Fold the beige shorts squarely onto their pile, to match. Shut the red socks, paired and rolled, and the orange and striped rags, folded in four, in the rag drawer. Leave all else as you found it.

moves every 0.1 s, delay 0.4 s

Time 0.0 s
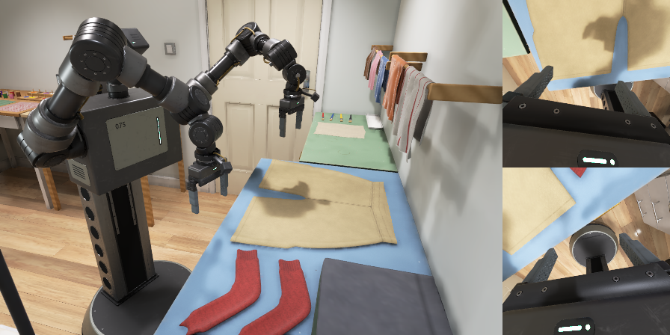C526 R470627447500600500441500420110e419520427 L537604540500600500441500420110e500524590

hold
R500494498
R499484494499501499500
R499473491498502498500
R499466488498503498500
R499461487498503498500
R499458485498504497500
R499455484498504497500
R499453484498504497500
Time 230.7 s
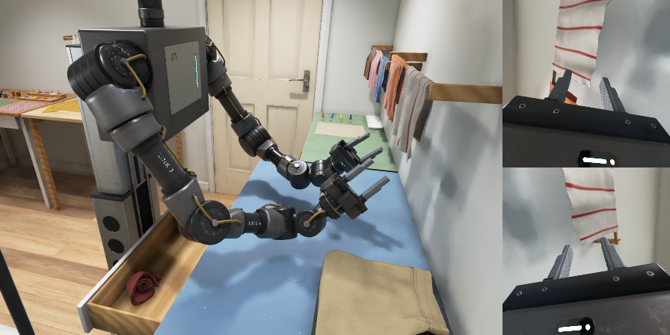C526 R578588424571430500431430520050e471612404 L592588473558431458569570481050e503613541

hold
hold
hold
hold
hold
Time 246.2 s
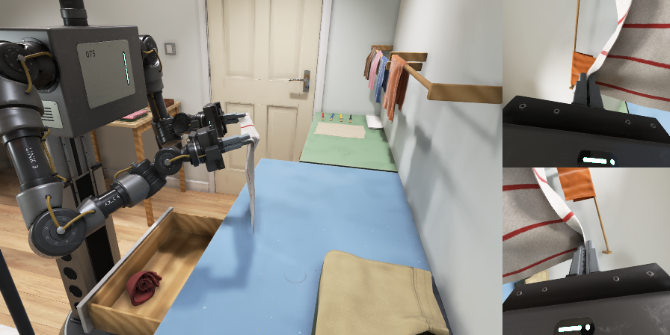C526 R498578451596479521479402499002e395609388 L495578503594480473521598501002e412625570

hold
hold
hold
hold
hold
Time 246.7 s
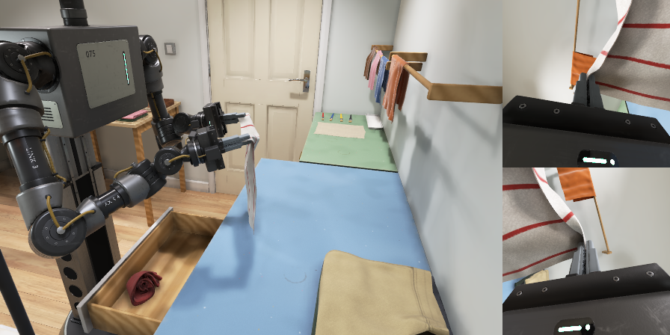C526 R498578451596479521479402499002e395609388 L495578503594480473521598501002e412625570

hold
R501501500500501501500 L501501500500499501500
R506505501500501504500 L506505500500499504500
R512510501500500508500 L512510500500500508500
R517513501500500510500 L517514501499500510500
R519515501499500511500 L519516501499500511500
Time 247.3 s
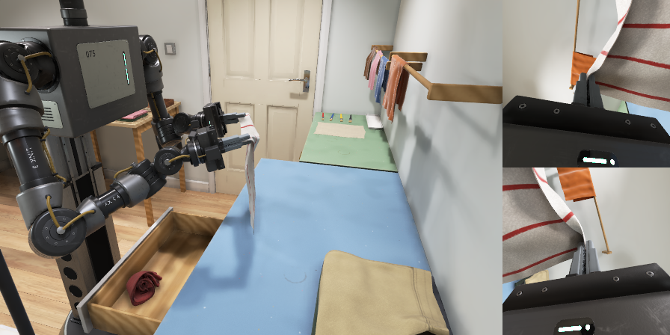C526 R498578451596479521479402499002e395609388 L495578503594480473521598501002e412625570

R520517501499500511500 L520518502500500511500
R521519501499500510500 L521518502500500511500
R522521502499500510500 L522521502499500510500
R524523502499500510500 L524523502499500510500
R524524501499500511500 L525525502500500511500e522493510
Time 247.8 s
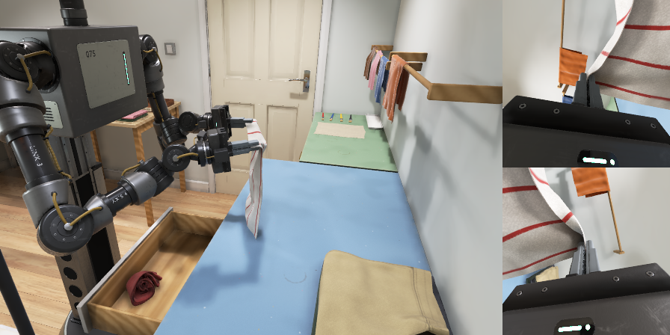C526 R506584451598495520495400500002e401607389 L503584503596495474506600500002e417624567

R524525501500500511500 L524525502500500511500e523492510
R523524501500500511500 L523524502499500511500
R522523501499500510500 L522523501499500510500
R521522502499499510500 L522522502500500509500
R521521502499499509500 L521521502500500509500
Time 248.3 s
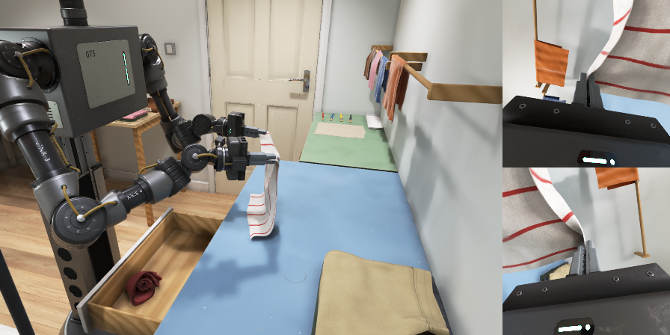C526 R517594452597510520510400501002e407604390 L513594504596510474490599499002e424622570

R520521501500500509500 L520521502500500509500
R519521501500500508500 L519521501499501509500
R518520501499500508500 L519520501499501508500
R519519501499500508500 L518519502499500508500
R518519502499500509500 L518519502500500508500
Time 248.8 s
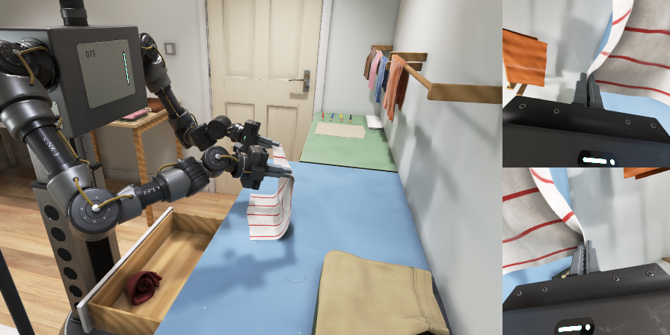C526 R529607453594527520527404502002e417600394 L525607505593526474473596498002e435618575

R518520502500500509500 L518520502500500509500
R518519501500500509500 L518520502500500509500
R516518501500500508500 L515518501499500508500
R510511500499500505500 L509511500499501505500
L503504500
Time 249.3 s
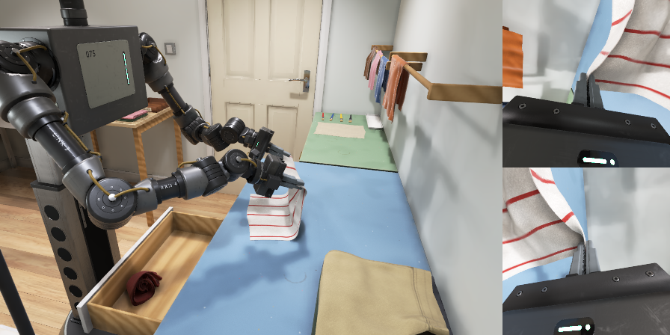C526 R538617454589540520540409503002e424597400 L535617506589538474460592497002e441614578

hold
hold
hold
hold
hold
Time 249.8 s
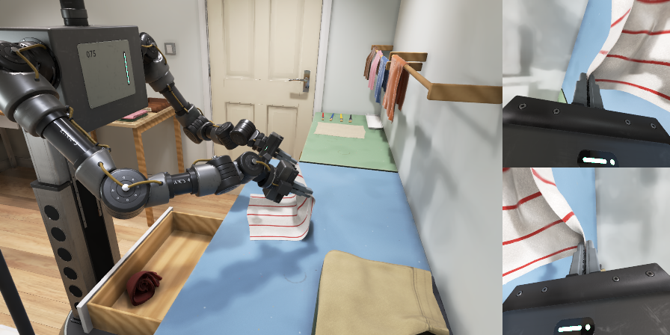C526 R543622454586547520547412503002e428594404 L539622506585544473453588497002e443613578

hold
R490505498500501503500 L493505499500501503500
R481510495500502505500 L486510499500502505500
R475513494500503506500e487507488 L482513499500502506500
R475514494500503506500e488507489 L481513500500502506500
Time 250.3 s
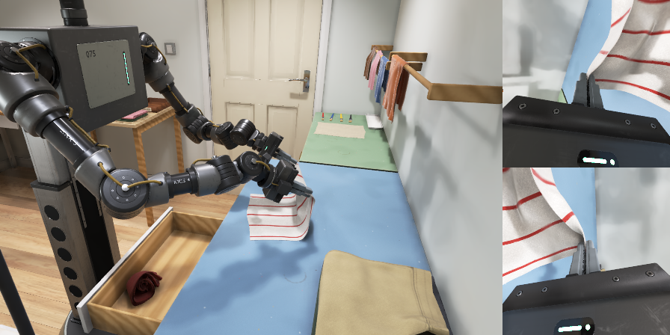C526 R543622454586547520547412503002e428594404 L539622506585544473453588497002e443613578

R476515496500502507500e488508492 L480515499500503507500
R476517496500502507500 L480516500500503507500
R477516497500503506500 L480516500500503507500
R476517497499503507500 L479517500500503507500
R475519497499501507500 L477519500500502507500
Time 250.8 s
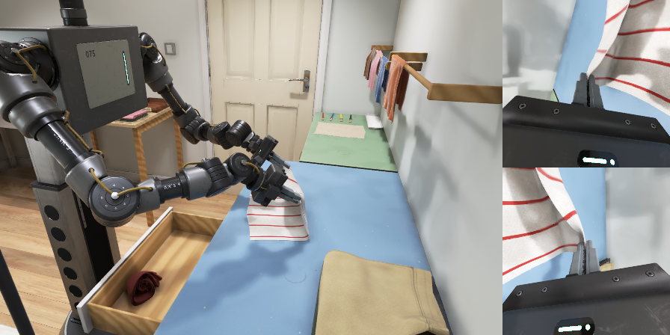C526 R533627452583554516554416501002e424597400 L532627506581551470446584498002e439615580

R475520498500500508500 L476520500500501508500
R474522499500500509500 L474522500500500509500
R474522500500500509500 L474522501500500509500
R476523500500500509500 L475524501500500509500
R478522500500500509500 L478521501500500508500
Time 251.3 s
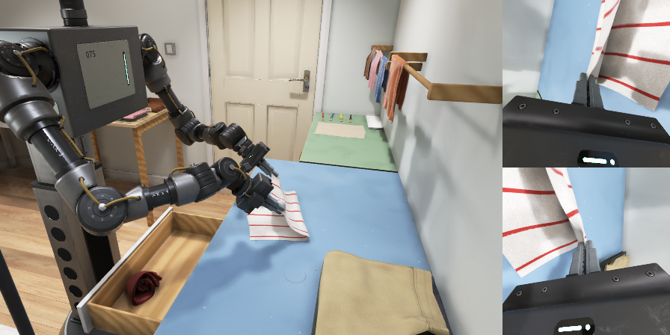C526 R520637450576564514565424500002e416603397 L520637506572561467435576501002e431617582

R482519500500500507500 L481519500500500507500
R484517500500500506500 L484517500500500506500
R488515499500500505500 L487515500500500506500
R490512500500500505500 L490513501501500505500
R494508500500500504500 L493509501501500504500
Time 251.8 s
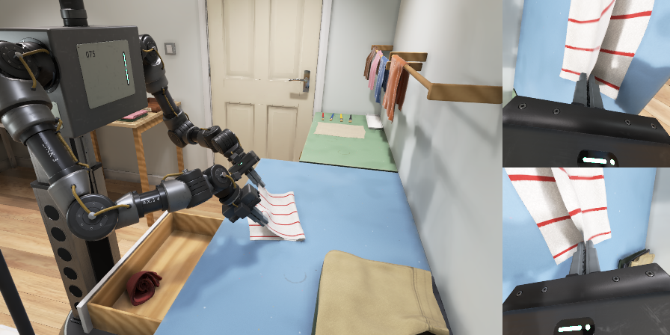C526 R508647450566574514575434500002e411607398 L509647506563570467425567500002e424620582

hold
R500501500
hold
hold
hold
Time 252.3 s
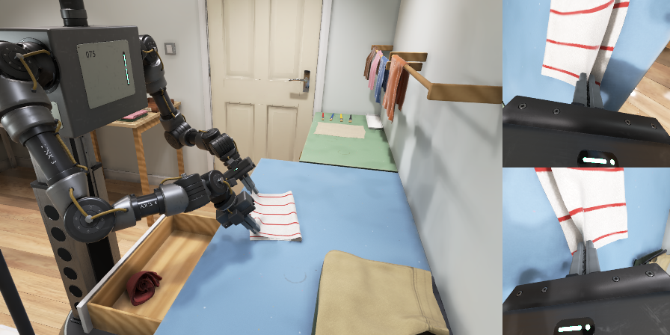C526 R504652450561578514579439500002e409608399 L504653506558575468421561501002e421621581

hold
L501500499
hold
hold
L500500500
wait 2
R502498500500500500511 L502498500500500499511
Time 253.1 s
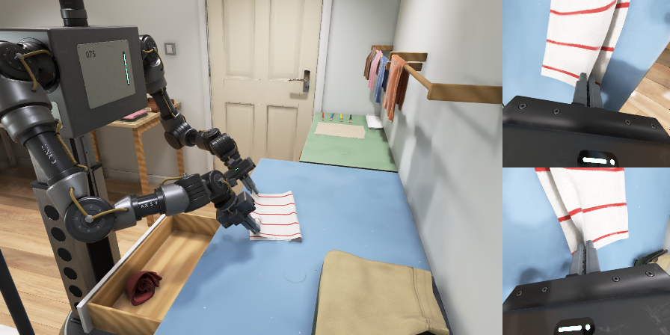C526 R504652450561578514579439500002e409608399 L505653506558575467421561501002e422621580

R504497500500500500524 L505497500500500499524
R506496500 L506496500
R505496500 L505496500500500501518
R499496500 L498496500
R491496500 L490496500500500500500
R486494500 L486494500
R486491500 L486492501
R488489500500500500503 L489489500
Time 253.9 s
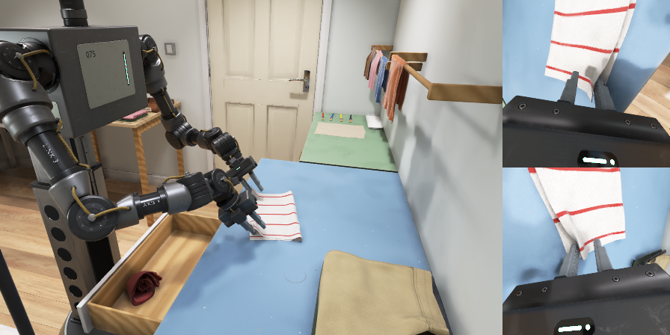C526 R506651450561578514579439500026e411607400 L507651506558575467421562501027e423621580

R490487500 L490487500500500500503
R491483501 L491483499
R492481500 L492481500
R495486500 L495486500
hold
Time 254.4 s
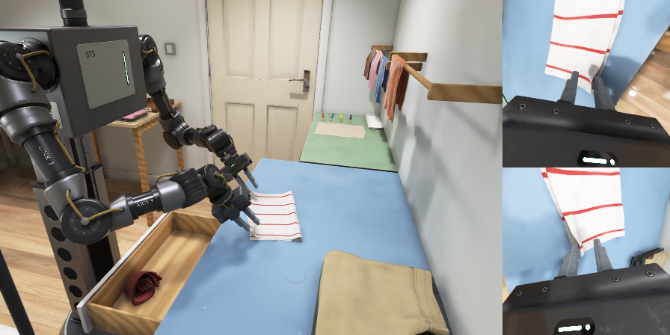C526 R500647450561578514579439500029e407609398 L501647506558575467421562501027e419622581

hold
L501500500
hold
hold
hold
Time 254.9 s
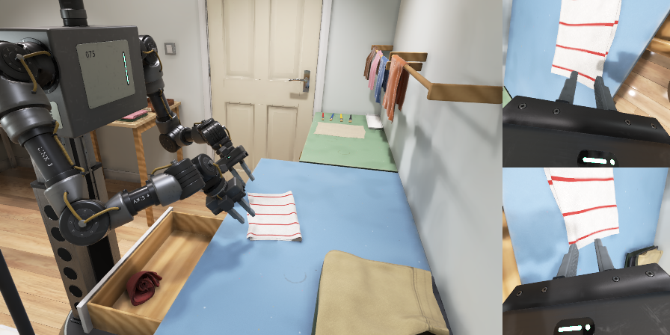C526 R498641450561578514579439500029e407610400 L498641506558575467421562501030e417623576

R501496504503506501503 L511497490503504500503
R502493508507511502505 L523495481506508500504e525500458
R503493510508514502500 L529495476507511501500e532497450
R504496509508515502500 L527498477508512501500
R503498510508515502500 L524499478509513501500
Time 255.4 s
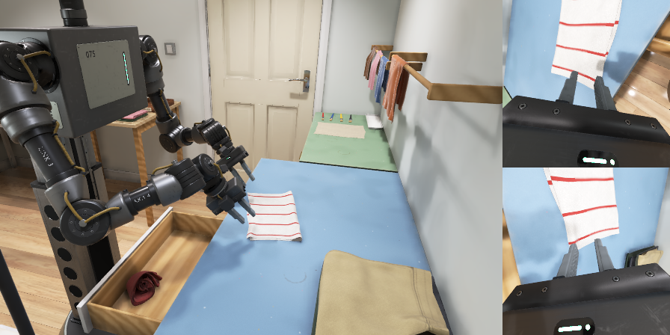C526 R498641450561578514579439500029e407610400 L498641506558575467421562501030e417623576

R502499510508515502504 L523500480509513501504
R502499510508514502500 L522501482509513501500
R502501510508514502500 L521502483509513500500
R502501510508515502500 L520502483509513500500
R502502510508515502504 L519502485509513500505
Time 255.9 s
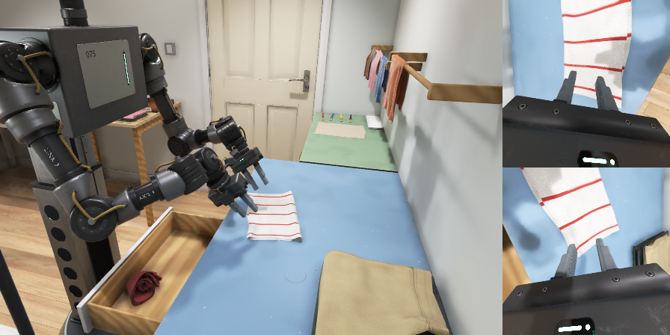C526 R499638455561579510578444472038e408613410 L512639495551580467423559525038e435620554

R502502510508514502500 L517502486510513501500
R502502510508514502500 L516503487510513501500
R502502510508514502500 L515503487509513501500
R502502510508514502505 L514503489509514500504
R502503511508515502500 L513503490509514500500
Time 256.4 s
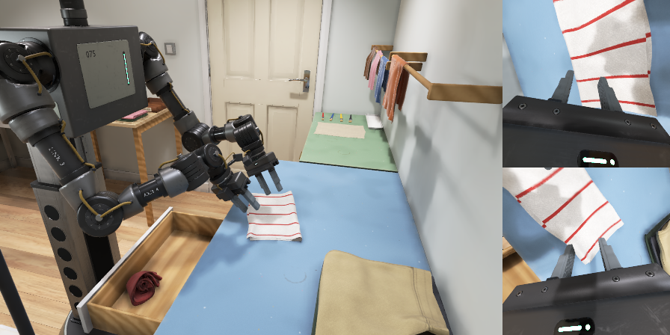C526 R500639460560580506569452446042e408614416 L522641487543585469432553550043e451611549

R502504510508515502500 L512503491510514500500
R502504510508514502500 L510503492510514501500
R502503510508514502504 L509503492510514501504
R502503510508514502500 L508503493509514500500
R502504510508514502500 L508503495509514500500
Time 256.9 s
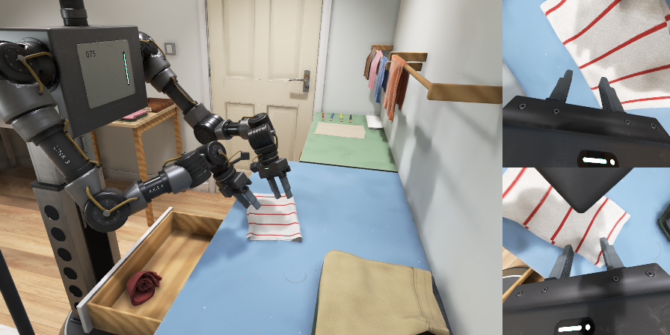C526 R501640464558582503556463426047e410613420 L528642481536590474444543571047e461602545

R502504511508514502500 L506503496510514500500
R502504511508514502504 L505503497510514501504
R502504510508515503500 L504503497510514501500
R502504510508515503500 L504502498510514501503
R502504511508514502500 L503502499510514500500
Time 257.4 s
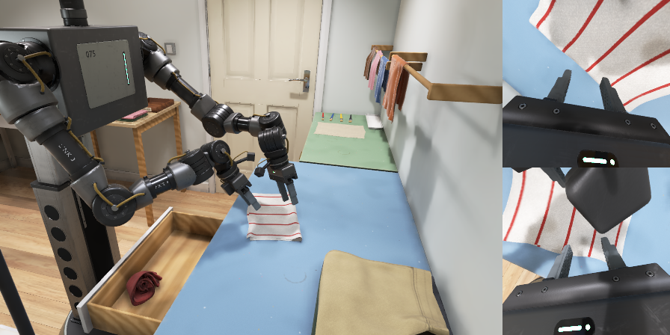C526 R502642469555584500537476410051e412613424 L533644478530594482463529588051e470592539

R502504511508514502504 L502502500510514500500
R502504510508514502500 L501503500510515500500
R502504509507514502500 L501502501510514500500
R501503506505509501500 L500501501506509501500
R500501503
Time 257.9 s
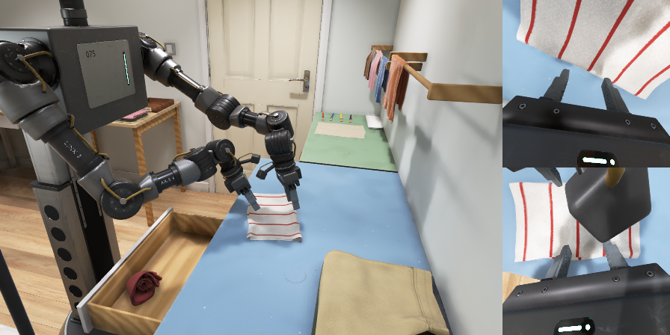C526 R504644474551586499514490401055e414612430 L535646476526596491486512598058e476582532

hold
hold
hold
R499507500 L498507500
R498514499499500500500 L496514500500500499500
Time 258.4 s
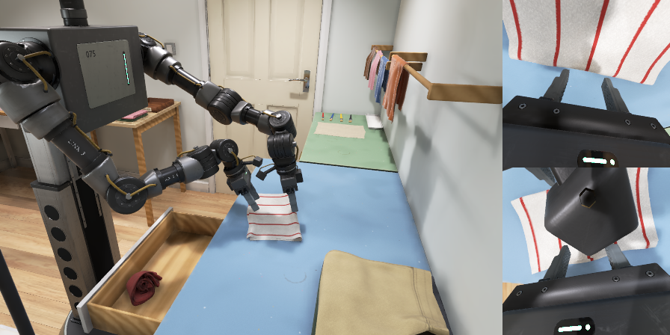C526 R504646478549587499496501400059e415611435 L536647477524597499504500600058e477576528

R497517499 L496518500
R498515499 L497516500
R499513500 L498513500
R500511500 L499511500
R500510500 L500509500
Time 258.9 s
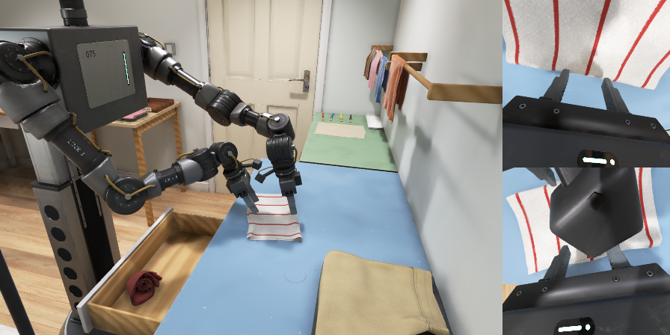C526 R504649478549587498496500400059e414611434 L535650477525597499504500600058e477577528

R500508500 L500508500
L500506500
hold
R500505499
R500505499500500501495 L500506500501500501496
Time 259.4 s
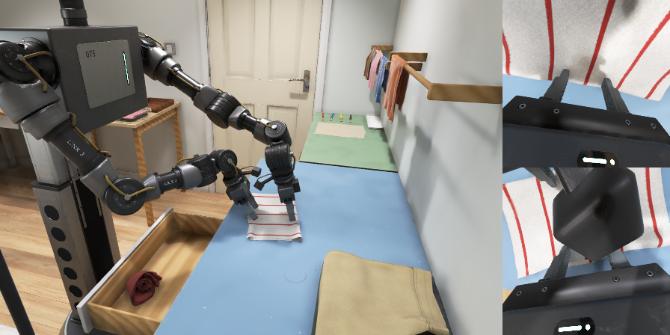C526 R504655478549587498496500400059e414612434 L534655477525597499504500600058e475579527

hold
hold
R500505500500500501497
L500506501500500500500
hold
hold
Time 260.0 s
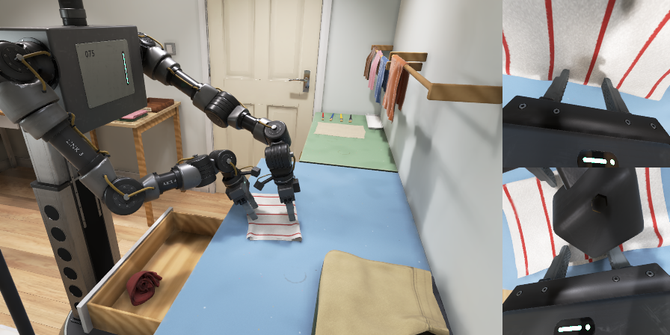C526 R503655478549587498496500400055e414612434 L534655476525597499504500600054e475579526

hold
hold
R500505499500499501503
hold
hold
hold
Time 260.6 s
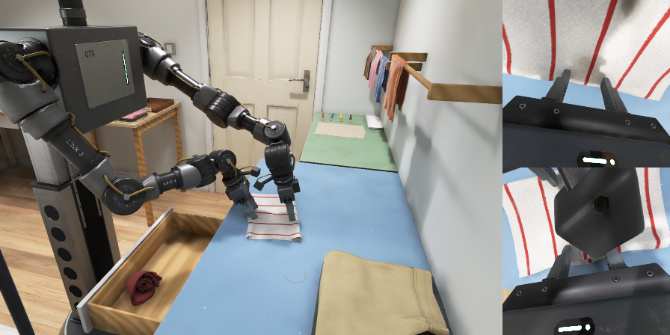C526 R503655478549587498496500400052e414612434 L534655476525597499504500600054e475579527

R501505499500500501497
hold
hold
hold
hold
hold
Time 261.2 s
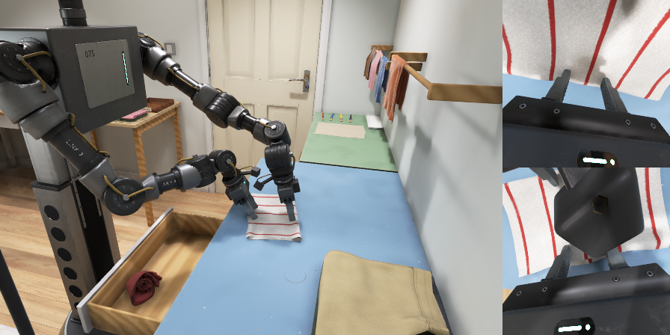C526 R503655478549587498497500400054e413612434 L534655476525597499504500600054e475579527

hold
R500505500500500501503
hold
hold
R501505499499500501497
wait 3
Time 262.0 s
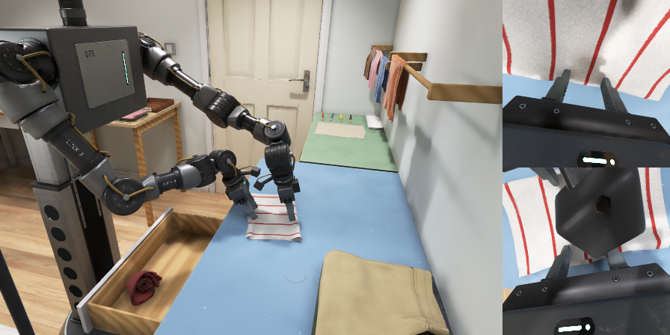C526 R503655478549587498497500400055e413612434 L534655476525597499504500600054e475579527

R500505499500500501500
hold
hold
R501505499500500501503
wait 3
R500505499500500501497
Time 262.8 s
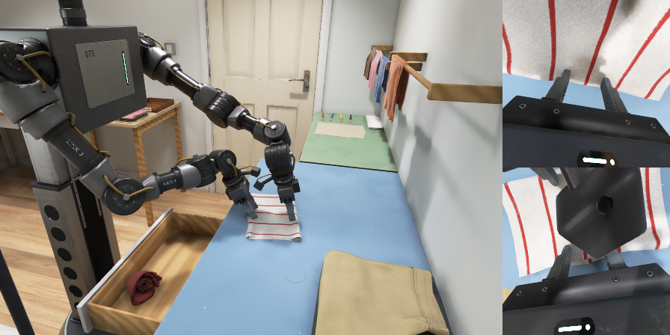C526 R503655478549587498497500400052e414612434 L534655476525597499504500600054e475579527

hold
hold
hold
hold
hold
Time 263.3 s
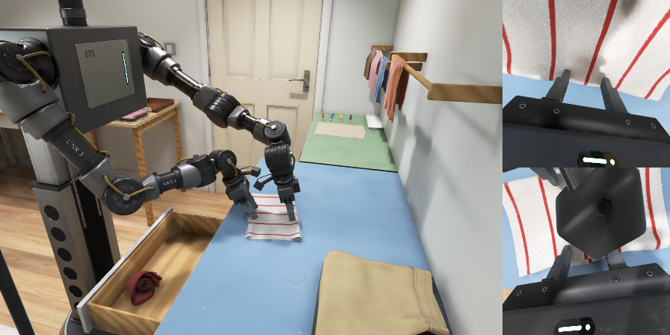C526 R503655478549587498497500400052e414612434 L534655476525597499504500600054e475579527

R501505499499500501503
hold
hold
R500505499500500501497
hold
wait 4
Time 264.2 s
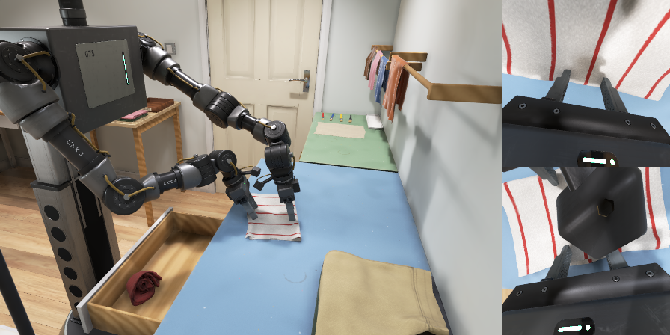C526 R503655478549587498497500400055e414612434 L534655476525597499504500600054e475579527

hold
R501505499500500501496 L500506501501500500494
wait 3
L500506502500499501497
hold
R500505499500500501494 L500506502501500501496
hold
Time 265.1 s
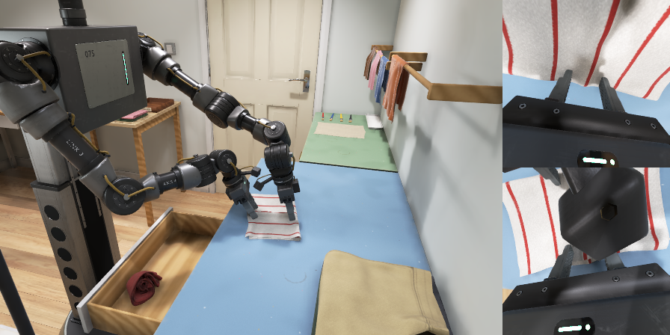C526 R503655478549587498497500400048e414612434 L534655476526597499504500600049e475579527

R500505499500500501497
hold
R500505499499500501496 L500506501500500500494
hold
L500506502501500501497
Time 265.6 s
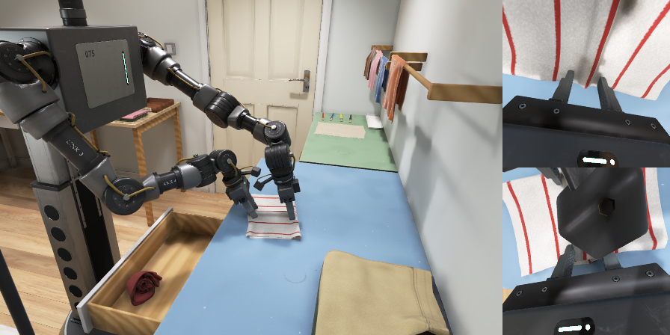C526 R503655478549587498497500400043e414612434 L534655476525597499504500600042e475579527

hold
R501505499500500501494 L500506501500500500496
L500506501500500500500
R500505499500500501494 L500506502501499500494
hold
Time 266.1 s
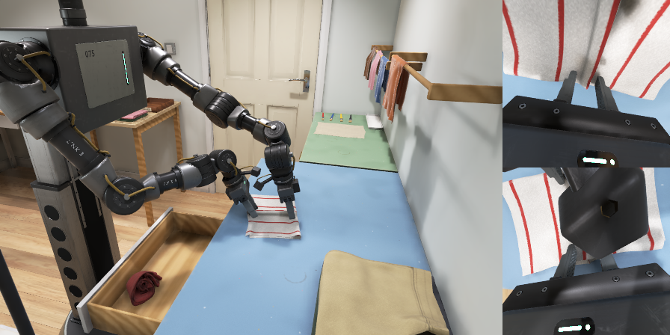C526 R503655478549587498497499400036e414612434 L534655476525597499504500600034e475579526

R500505499500500500497
L500506501500500501500
R501505499500500501496 L500506501500500501494
hold
R501505499500500501493 L500506501501500500493
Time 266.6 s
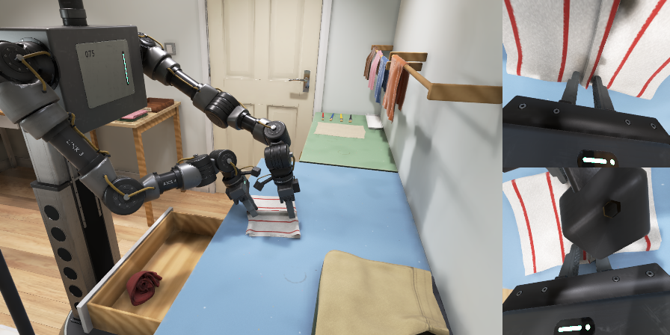C526 R503655478549587498497500400025e414612434 L534655476526597499503500600025e475579527

hold
R501505499499500501495 L500506501500500501495
L500506502500500501500
R501505499500500501494 L500506502500500501494
R500505499500500501494 L500506502501500500494
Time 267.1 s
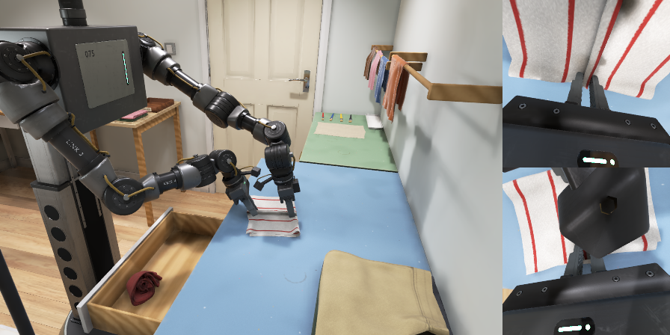C526 R503655478549587499497500400013e413612434 L534655476525597499504500600013e475579527

R500505499500500501495 L500506501501500500495
R501505499500500501495 L500506501501500500495
R501505499500500501495 L500506502500500501495
hold
hold
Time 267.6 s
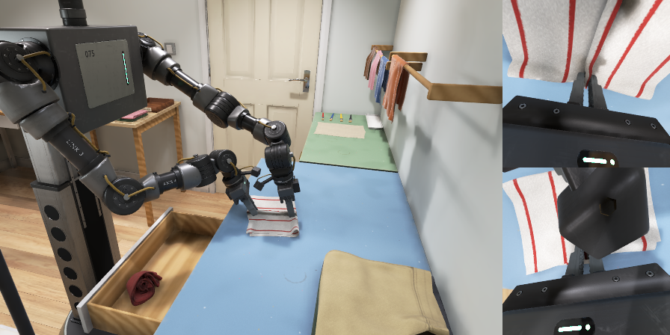C526 R503655478549587498497500400011e414612434 L534655476525597499504500600009e475579527

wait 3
R500503499 L500504502
R500498499e501493498 L500499502e498496500
R501489499e501484498 L500490501e498488500
R501479499e501477499 L500480501e499480500
R499471500e500476501 L499471500e500476501
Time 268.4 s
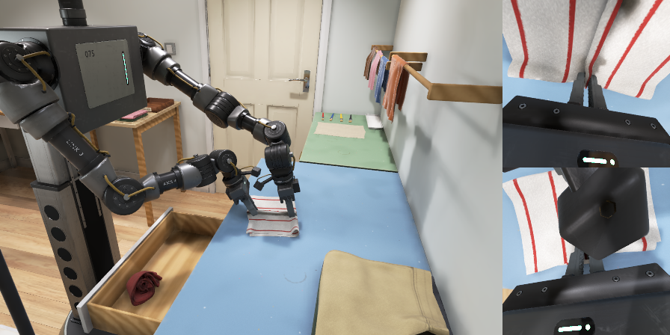C526 R503655478549587498497500400011e414612434 L534655476525597499504501600009e475579527

R498471500e500476500 L499471500e501476501
R499475500e500477500 L500475500e500476500
R501478500e500477500 L500478500e500477500
R501479500e500477500 L500478500e500477500
R500478500e500477500 L500478500e500477500
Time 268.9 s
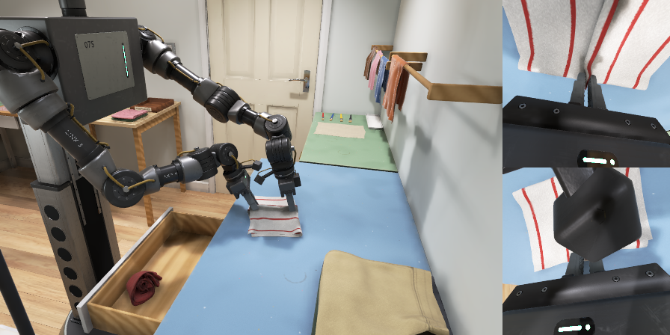C526 R504648478548588498497500400010e414605434 L534649477525597499504500600007e475573527

R499477500e500477500 L500478501e500477500
R499477500e500477500 L500478500e500477500
R500481500e500478500 L500481500e499478499
R500488500e499481500 L500487500e498482498
Re499490500
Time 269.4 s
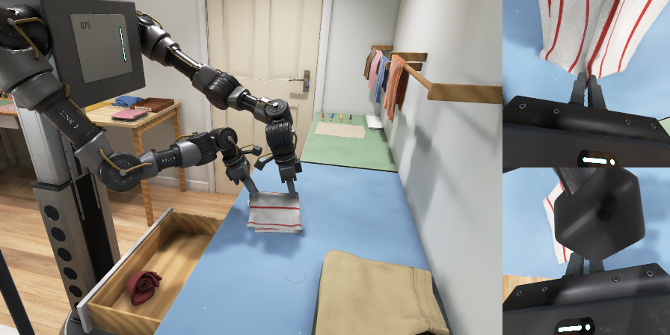C526 R504635478548588498497500400010e414591434 L534636477525597499504500600007e475559527

hold
hold
hold
hold
R500499500
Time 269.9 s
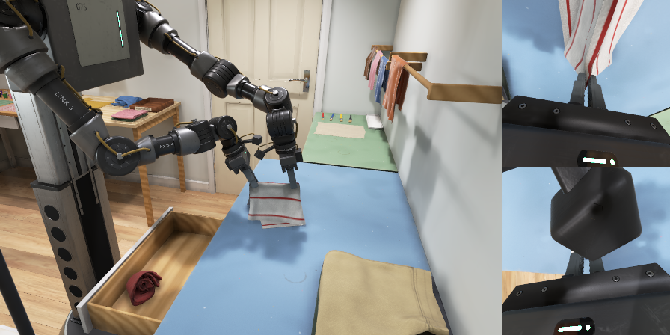C526 R504628478548588498497500400010e414583434 L534629477525597499504500600007e475552527

hold
hold
hold
hold
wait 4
R495502501500502500500 L495502499500501500500
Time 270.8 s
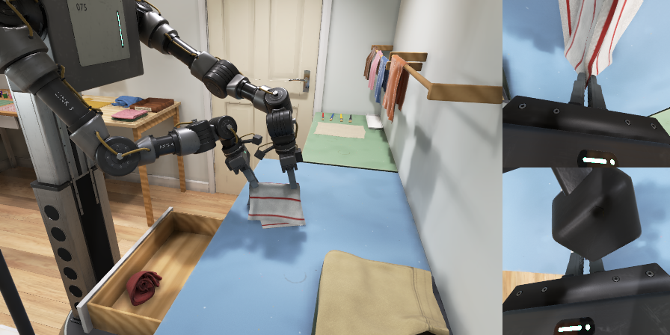C526 R504628478548588498497500400010e414584434 L534629477525597499504500600007e475552527

R490504502500503500500 L489503499500502500500
R486505502500503499500 L486504499500503500500
R486505502500503499500 L487503499500503500500
R487505502500503500500 L487505499500503500500
R488506502500503501500 L488505499500503500500
R488506502500504500500 L487505499500503500500
R488505503500504500500 L488504499500504500500
R488505503500503500500 L487505500501504500500
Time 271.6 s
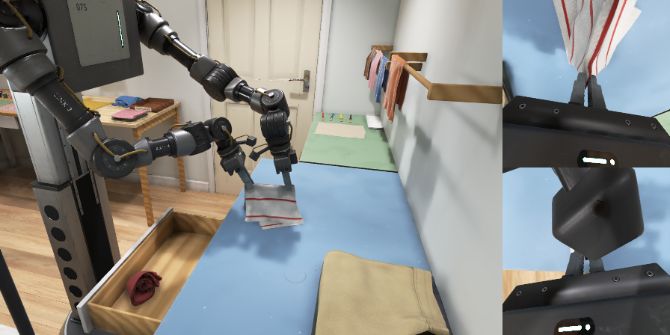C526 R499630479549587496493500400010e412585432 L530630476525597498507500600007e473556530

R488505503500503500500 L487505500501503500500
R488506503499504500500 L488505500500503500500
R489505503500504500500 L488505500500504501500
R489505504500503500500 L488505500500504501500
R488505504500503500500 L488505500500503500500
